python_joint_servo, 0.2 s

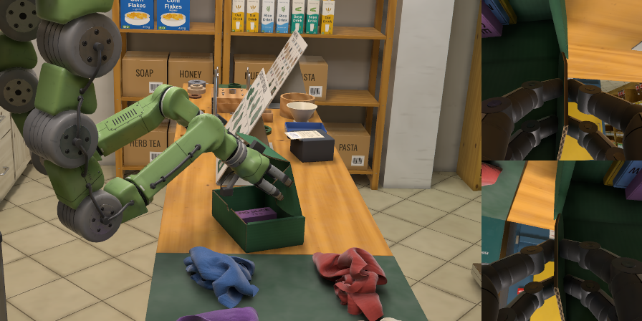R joints -13 -15 22 110 145 79 79, 568 -136 993, 78 -3 -63, 0 100 -4, 0, tips 18 -9 145, 18 3 144, -18 6 146, -18 -6 145. L joints -11 -7 18 106 160 77 63, 602 87 993, 76 -18 -63, 26 96 3, 0, tips 18 8 145, 18 -4 145, -18 -8 145, -18 5 145. Torso joints 785. Base. Camera -312 -1418 1592, 49 81 -33, 86 -50 3
right.servo_j([-0.230, -0.270, 0.380, 1.927, 2.526, 1.379, 1.380])
right.gripper.move(0.000)
right.move_thumb(0.018, -0.009, 0.145)
right.move_index(0.018, 0.003, 0.144)
right.move_middle(-0.018, 0.006, 0.146)
right.move_ring(-0.018, -0.006, 0.145)
left.servo_j([-0.194, -0.118, 0.307, 1.851, 2.799, 1.352, 1.101])
left.gripper.move(0.000)
left.move_thumb(0.018, 0.008, 0.145)
left.move_index(0.018, -0.004, 0.145)
left.move_middle(-0.018, -0.008, 0.145)
left.move_ring(-0.018, 0.005, 0.145)
torso.move(0.785)
base.move(0.000, 0.000, 0.000)

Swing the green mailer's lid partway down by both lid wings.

right.servo_j([-0.286, -0.253, 0.379, 1.912, 2.417, 1.416, 1.502])
right.move_thumb(0.018, 0.019, 0.127)
right.move_index(0.018, -0.033, 0.117)
right.move_middle(-0.018, -0.034, 0.115)
right.move_ring(-0.018, 0.033, 0.116)
left.servo_j([-0.232, -0.121, 0.303, 1.855, 2.737, 1.336, 1.203])
left.move_thumb(0.018, -0.020, 0.127)
left.move_index(0.018, 0.033, 0.117)
left.move_middle(-0.018, 0.031, 0.117)
left.move_ring(-0.018, -0.032, 0.117)
